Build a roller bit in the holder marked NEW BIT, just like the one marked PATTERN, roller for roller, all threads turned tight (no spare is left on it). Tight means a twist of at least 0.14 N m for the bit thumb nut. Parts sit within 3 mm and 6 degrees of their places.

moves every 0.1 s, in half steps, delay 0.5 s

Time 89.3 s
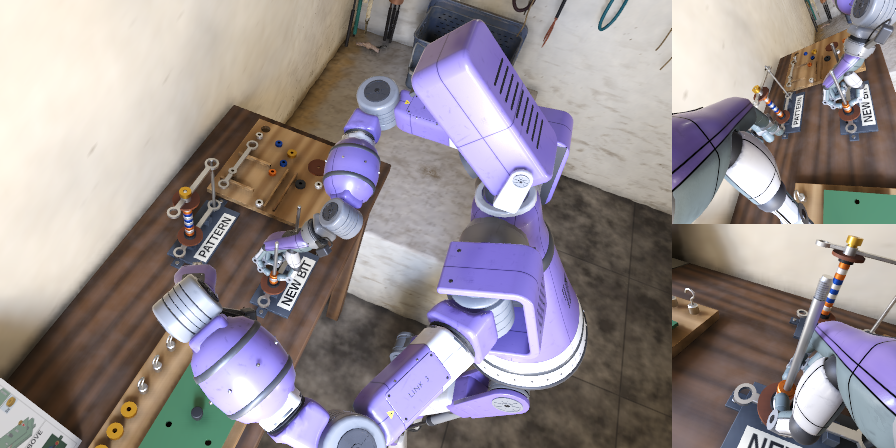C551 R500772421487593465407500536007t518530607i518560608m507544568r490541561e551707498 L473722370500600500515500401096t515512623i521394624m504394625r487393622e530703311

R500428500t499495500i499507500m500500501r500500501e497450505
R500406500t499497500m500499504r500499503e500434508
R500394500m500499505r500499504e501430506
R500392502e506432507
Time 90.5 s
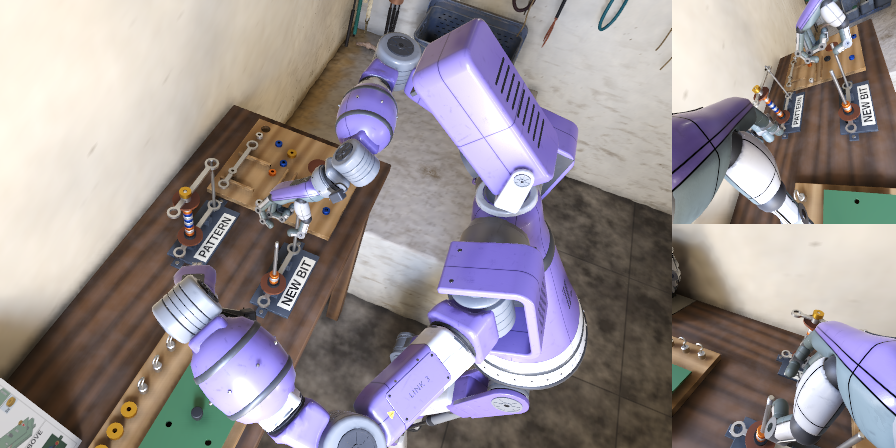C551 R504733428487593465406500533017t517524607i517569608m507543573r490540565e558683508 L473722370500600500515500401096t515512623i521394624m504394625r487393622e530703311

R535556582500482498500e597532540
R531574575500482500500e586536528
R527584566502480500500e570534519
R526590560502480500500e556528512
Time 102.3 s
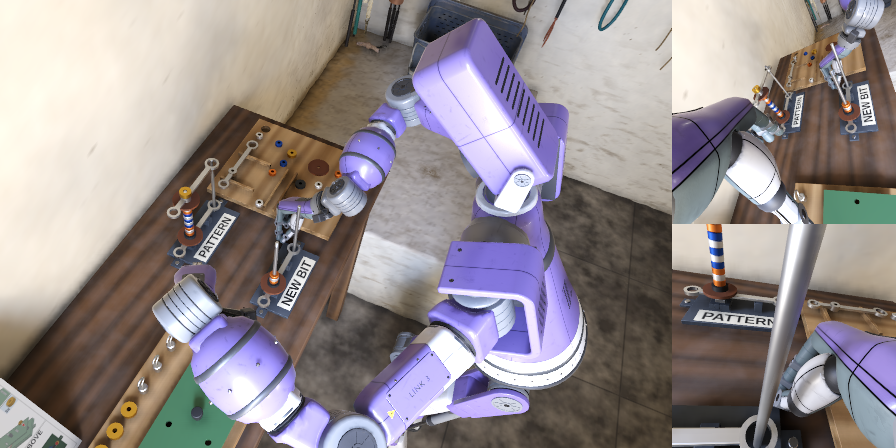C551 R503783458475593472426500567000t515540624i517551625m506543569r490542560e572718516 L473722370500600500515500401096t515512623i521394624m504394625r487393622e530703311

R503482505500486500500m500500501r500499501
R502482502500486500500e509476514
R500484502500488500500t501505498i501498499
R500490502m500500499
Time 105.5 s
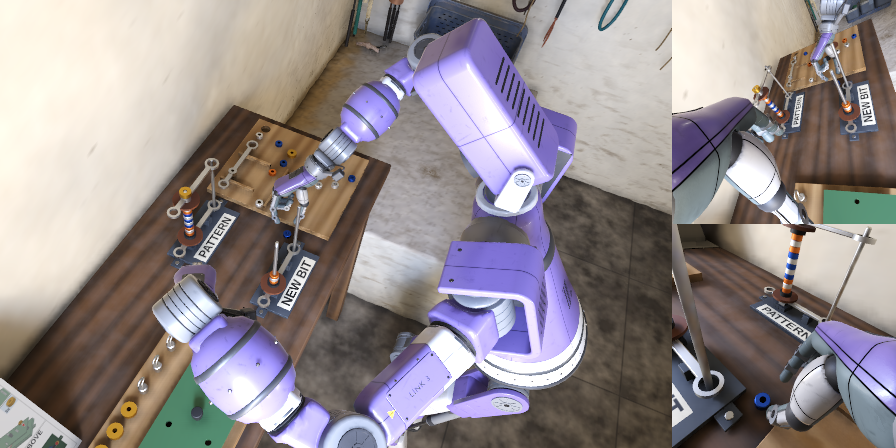C551 R506779468502593463400499494017t515525625i515571626m506543574r490541566e580695526 L473722370500600500515500401096t515512623i521394624m504394625r487393622e530703311

R502520473
R503526475
R503528485
R501520494500500500500
R500510498
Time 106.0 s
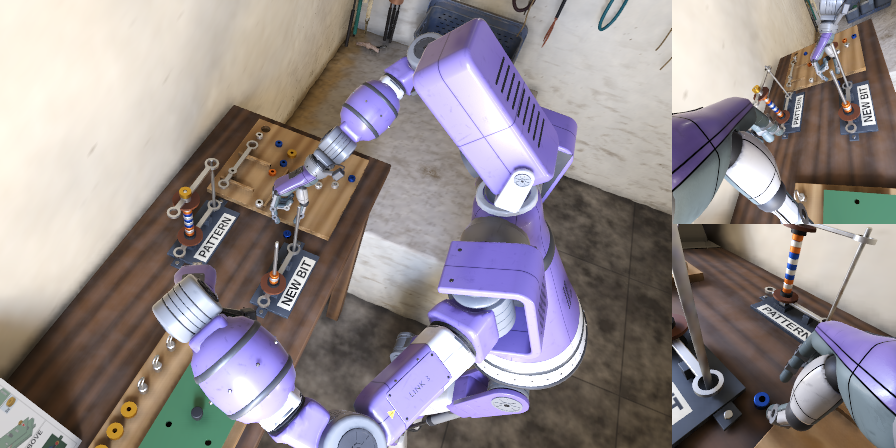C551 R506780467502593463400500494017t515525625i515571626m506543574r490541566e580696526 L473722370500600500515500401096t515512623i521394624m504394625r487393622e530703311

hold
hold
Rt500503500i499498500
Rt500506500i499496500
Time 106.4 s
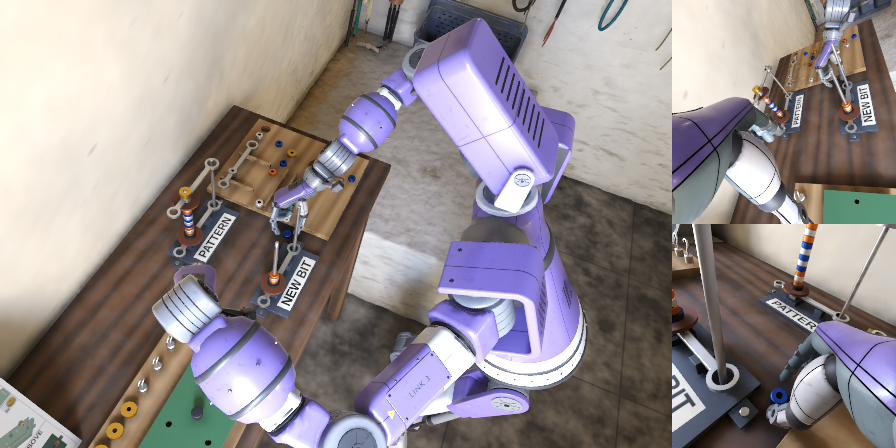C551 R507785463502593463400500494017t515525625i515571626m506543574r490541566e579702525 L473722370500600500515500401096t515512623i521394624m504394625r487393622e530703311

Ri500496500
Rt500506500i500495500
Rt500506499i501495500
Rt500506499i501495500
Rt499506500i500495500
Rt500501500i500498500
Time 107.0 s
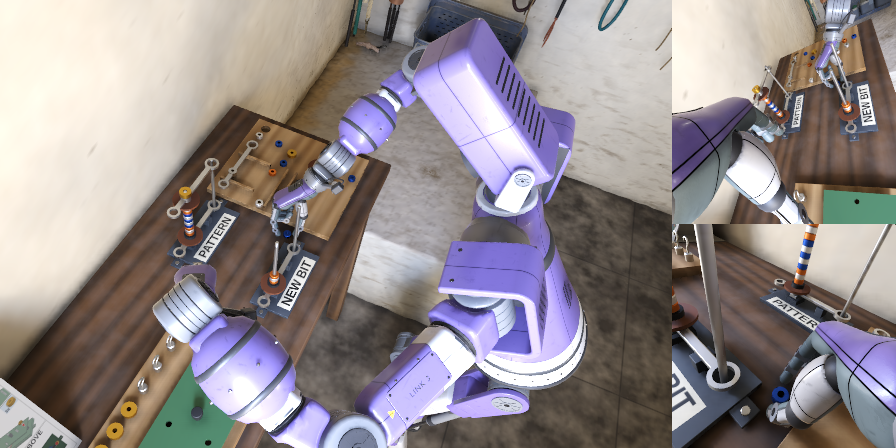C551 R507785463502593463400500494013t515528625i515568626m506543574r490541566e579702525 L473722370500600500515500401096t515512623i521394624m504394625r487393622e530703311

Rt500505498i501494498m500500498r500500499
Rm500500497r500500497
R500500500t500507498i501492498m500500497
R500482500t500506499m500500497r500500497
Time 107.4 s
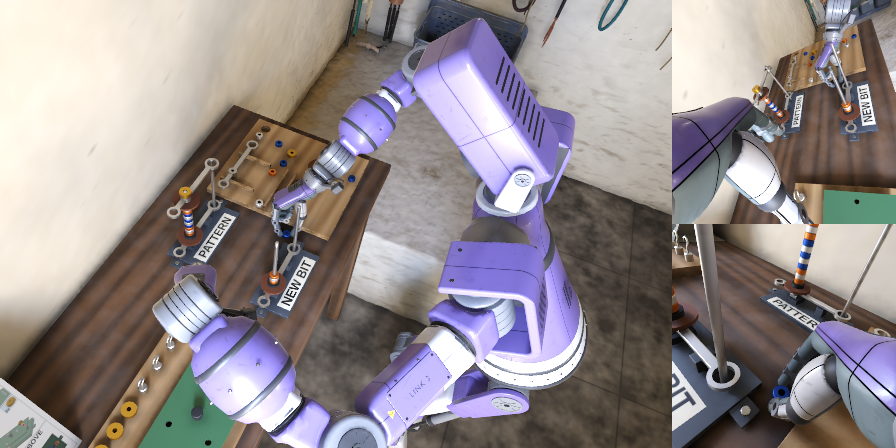C551 R507785463502593463400500494006t516532625i516564626m506543574r490541566e579702525 L473722370500600500515500401096t515512623i521394624m504394625r487393622e530703311

R500458500i500494499m500500497r500500497e499462504
R500428500500506500500m500500497r500501498
R500410502500512498500
R500396500500516500500i501493498
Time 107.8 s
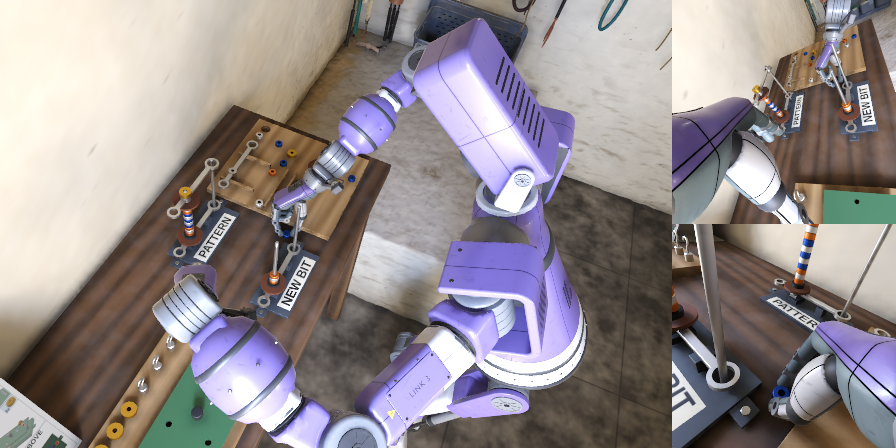C551 R507785463502593463400500494005t516533624i516562626m506543572r490541563e579702525 L473722370500600500515500401096t515512623i521394624m504394625r487393622e530703311

R500394500500516500500e520442506
R500394500500516498500e517438502
R499394496500518498500e514442499
R499398478500520500500t500507498e500448490
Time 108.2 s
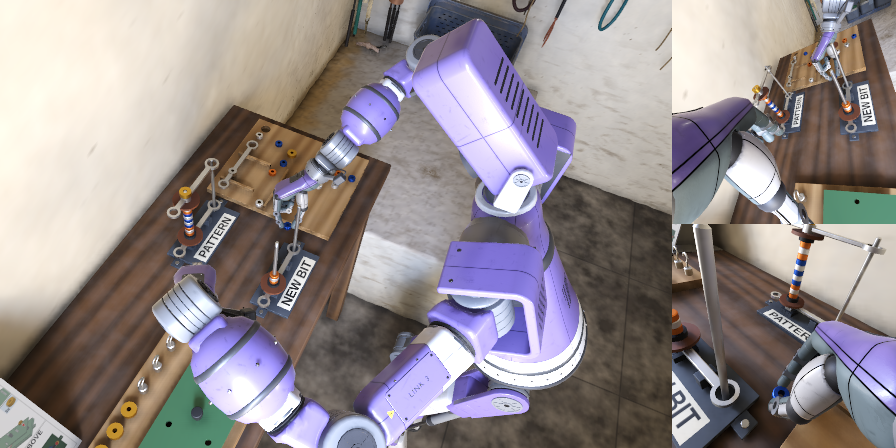C551 R507771463500593462400500499005t516533625i515562626m506544568r490541560e581693527 L473722370500600500515500401096t515512623i521394624m504394625r487393622e530703311

R497404458500520500500t500508498i501493498m500500499r500500499
R497432431500520500500
R496464409502520500500e427466449
R493484395500518500500m500500499e411472432
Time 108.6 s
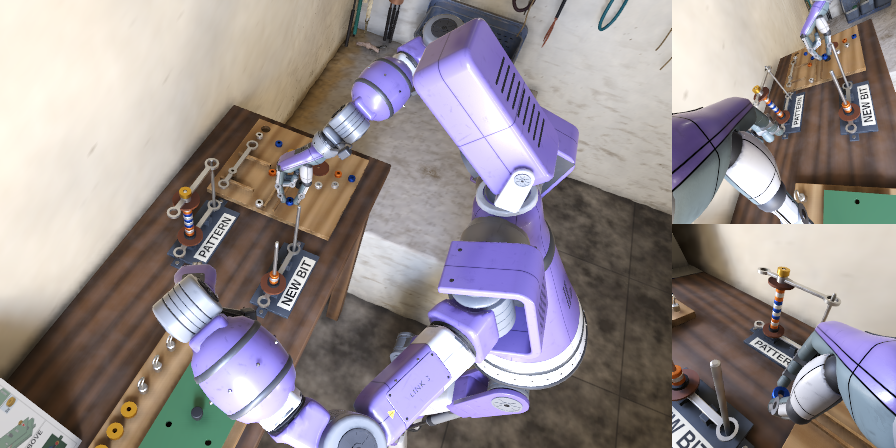C551 R506748463496593463401500512005t515532625i515562626m506544568r490542560e585681528 L473723370500600500515500401096t515512623i521394624m504394625r487393622e530703311

R491498395500514500500e411482424
R488506402500512500500e417492422
R485510415498508500500e432500427 Le500502502
R486512436
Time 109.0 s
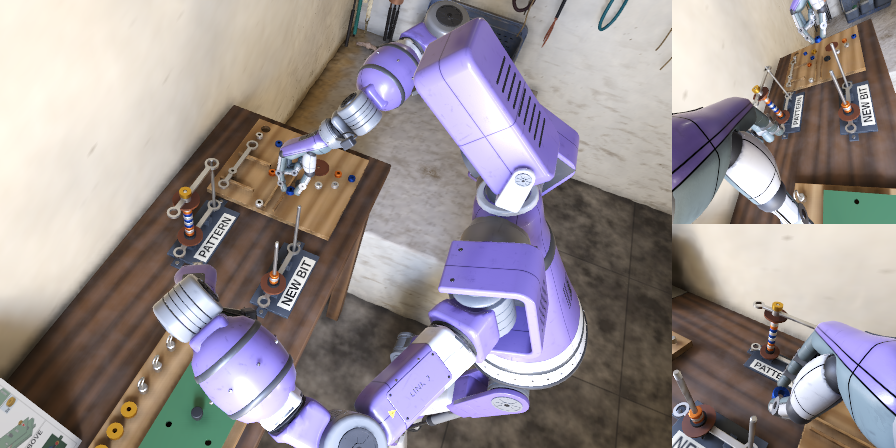C551 R506732449490593464404500527005t515532625i515562626m506544567r490542560e576671520 L473722370500600500515500401096t515512623i521394624m504394625r487393622e530703311

R486508456t501507498
R493508479500500500500t501506498i501494498
Rm500500501
Ri501494499
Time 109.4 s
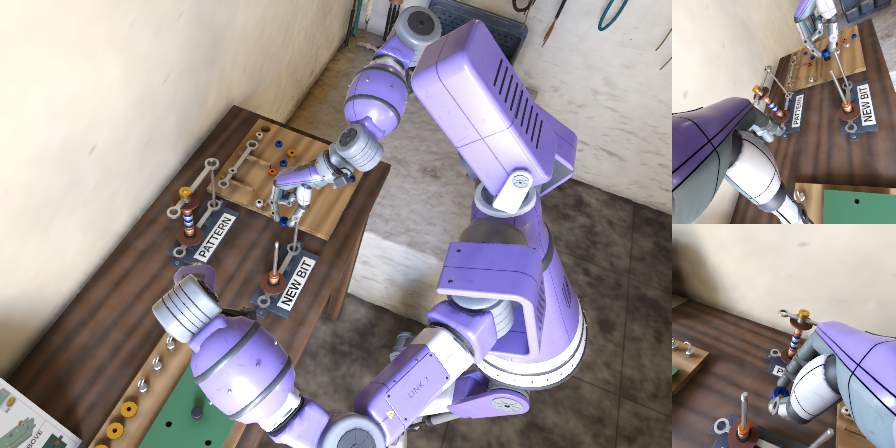C551 R503733428487593465407500536005t515532625i515562626m506544567r490542560e558669504 L473722370500600500515500401096t515512623i521394624m504394625r487393622e530704311

Rr500500501
hold
hold
R500504500
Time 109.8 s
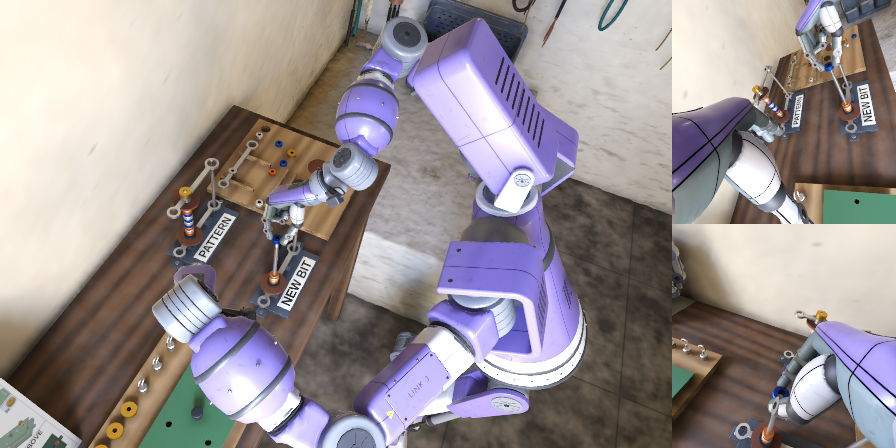C551 R501734421486593465407500536006t516532625i516562626m506544567r490542560e554670498 L473722370500600500515500401096t515512623i521394624m504394625r487393622e530703311

R500508502
R500510502
R500510500
R502508500
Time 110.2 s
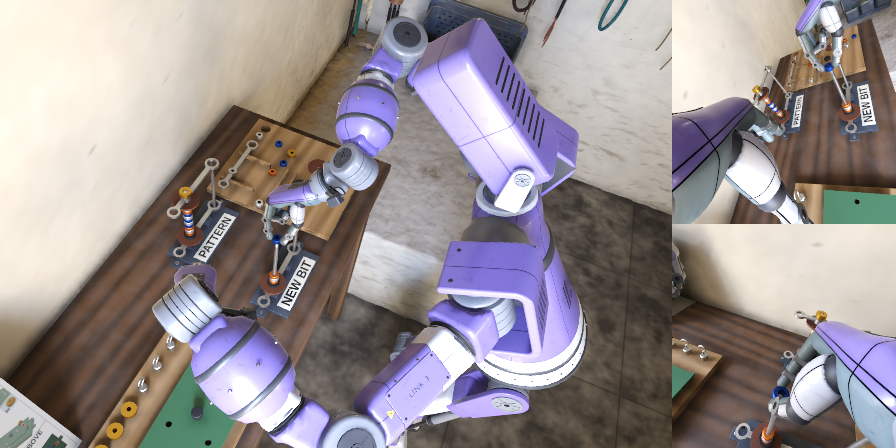C551 R501734421486593465407500536005t516533624i516562626m506544568r490542560e554670498 L473722370500600500515500401096t515512623i521394624m504394625r487393622e530703311

hold
R500500500
hold
R500502500
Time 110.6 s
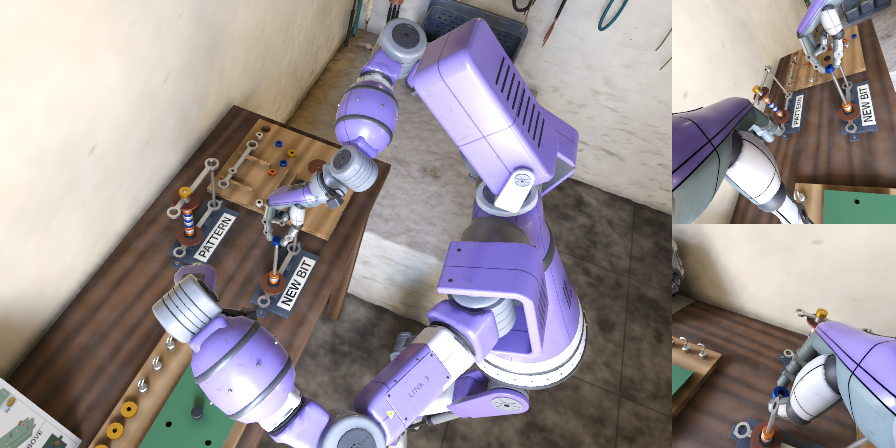C551 R501736422486593465407500536005t516533624i516562626m506544568r490542560e554672499 L473722370500600500515500401096t515512623i521394624m504394625r487393622e530703311

R500518500
R500538500
R500564500e486536493
R500580500e483546489
R500588498e483558489
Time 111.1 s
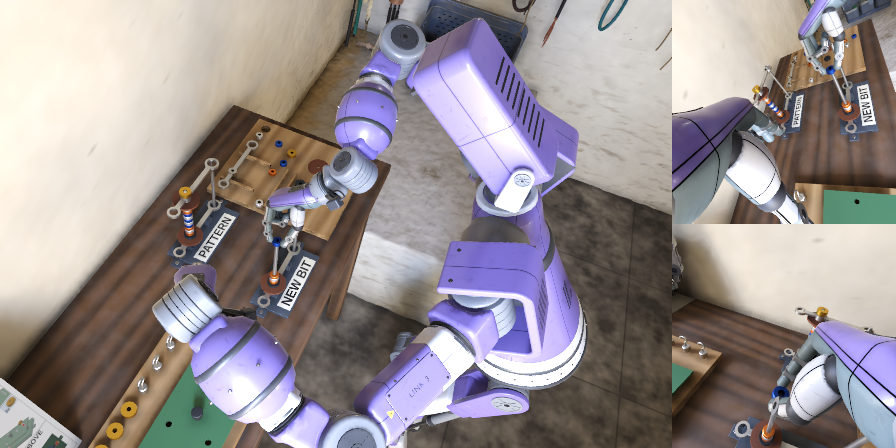C551 R501737422486593465407500536005t516533624i516562626m506544568r490542560e554672499 L473722370500600500515500401096t515512623i521394624m504394625r487393622e530703311

R500584500e488558490
R500564500
R500546500
R500522500
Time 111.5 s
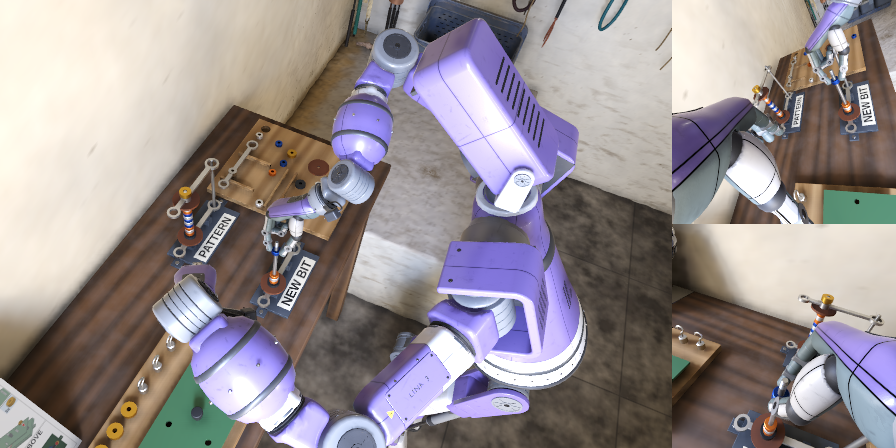C551 R501750422486593465407500536005t516533624i516562626m506544568r490542560e551680497 L473722370500600500515500401096t515512623i521394624m504394625r487393622e530704311

R500504500
hold
hold
Rt500506499
